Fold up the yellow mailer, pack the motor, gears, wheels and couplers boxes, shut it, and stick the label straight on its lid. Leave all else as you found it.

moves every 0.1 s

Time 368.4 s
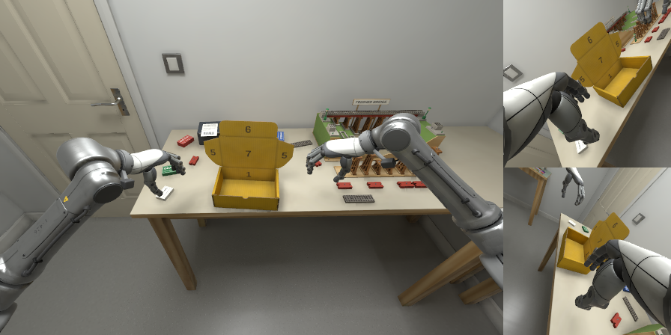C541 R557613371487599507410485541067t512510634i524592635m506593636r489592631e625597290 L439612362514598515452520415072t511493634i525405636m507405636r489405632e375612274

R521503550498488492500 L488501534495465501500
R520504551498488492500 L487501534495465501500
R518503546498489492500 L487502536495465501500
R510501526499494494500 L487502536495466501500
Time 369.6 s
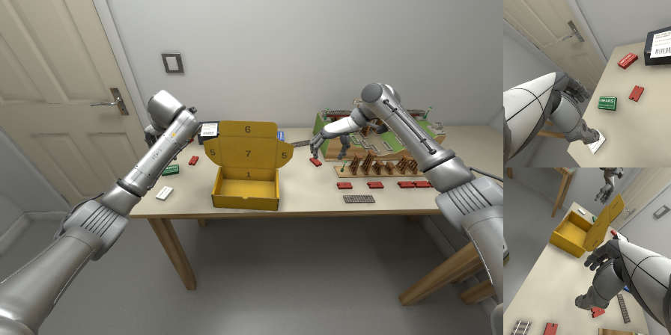C541 R568616397500600500402501520067t512510634i524592635m506593636r489592631e610582311 L423615404500600499578499438072t511493634i525405636m507405636r489405632e413601312

hold
L499500499
hold
R499500500 L499501500
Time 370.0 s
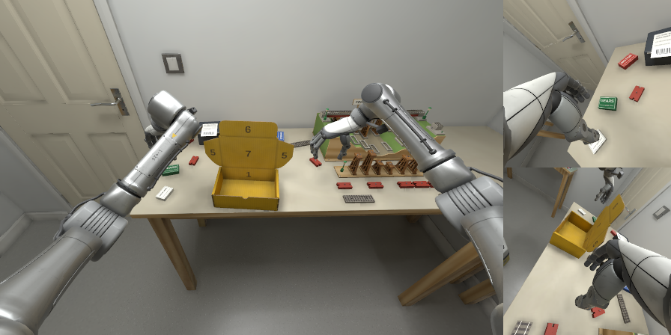C541 R568616397501600500402501520067t512510634i524592635m506593636r489592631e610582312 L423616404500600500578500438072t511493634i525405636m507405636r489405632e413601313

R498500500
hold
hold
hold
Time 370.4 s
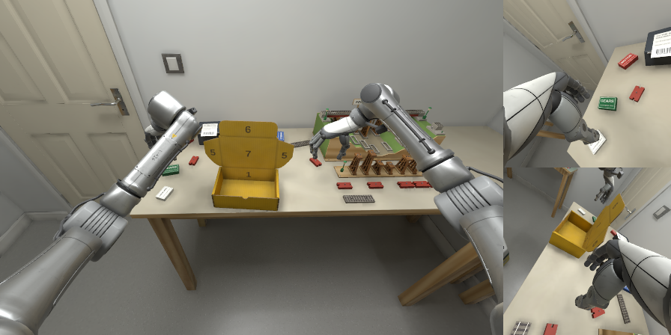C541 R568616397501600500402501520067t512510634i524592635m506593636r489592631e610582312 L423616405500600500578500438072t511493634i525405636m507405636r489405632e413601313

B502500500
B506499501
B513498503
B520497505
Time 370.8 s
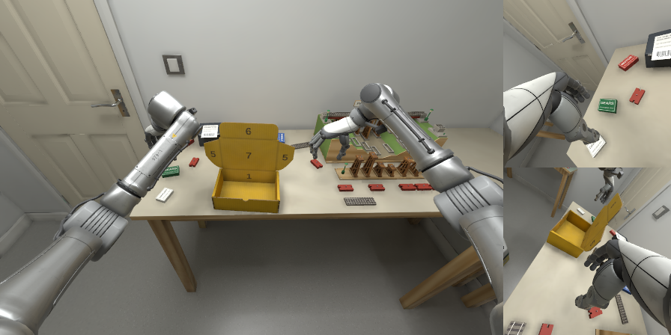C541 R568615398501600500402500520067t512510634i524592635m506593636r489592631e610583312 L423615405500600500578500438072t511493634i525405636m507405636r489405632e413602313

B526497506
B532496507
B538495508
B541495509
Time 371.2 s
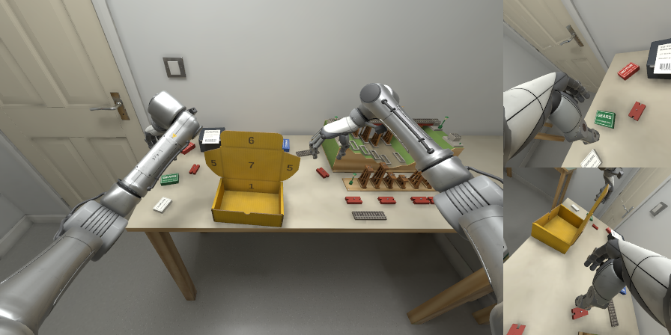C541 R568616398501600500402501520067t512510634i524592635m506593636r489592631e610582310 L423616405500600500578500438072t511493634i525405636m507405636r489405632e413601311

B544495510
B547494510
B548494510
B548494511
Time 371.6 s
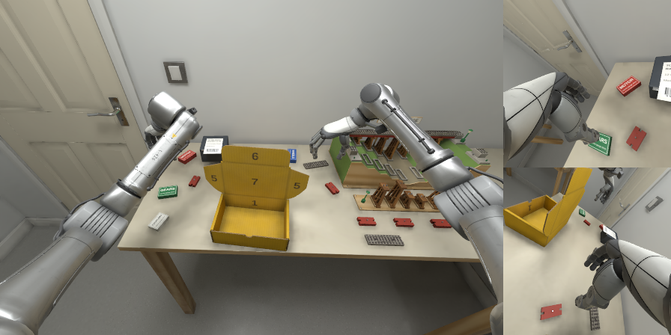C541 R567616398500600500402500520067t512510634i524592635m506593636r489592631e610582309 L423616405500600500578500438072t511493634i525405636m507405636r489405632e413601310

B547494511
B546494510
B543495509
B539495509
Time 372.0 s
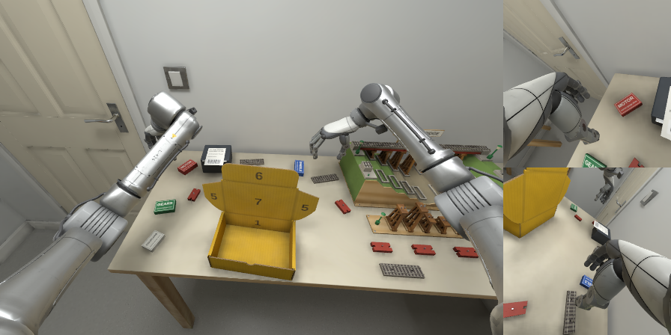C541 R567616397500600500402501520067t512510634i524592635m506593636r489592631e610582309 L423616404500600500578500438072t511493634i525405636m507405636r489405632e413601310

B535495508
B530496506
B524497505
B517498504
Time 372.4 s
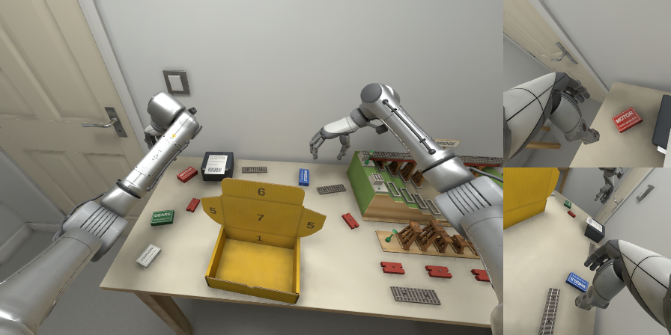C541 R567616397500600500402501520067t512510634i524592635m506593636r489592631e610582310 L423616404500600500578500438072t511493634i525405636m507405636r489405632e413601311

B510499502
hold
hold
hold
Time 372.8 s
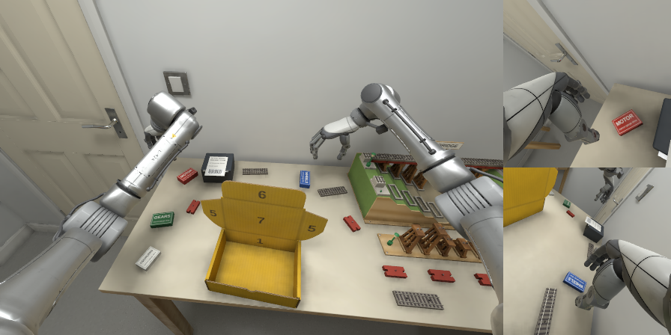C541 R568616397501600500402501520067t512510634i524592635m506593636r489592631e610583312 L423616404500600500578500438072t511493634i525405636m507405636r489405632e413602313

hold
hold
R487516507 L509516508
R475530514 L518531515
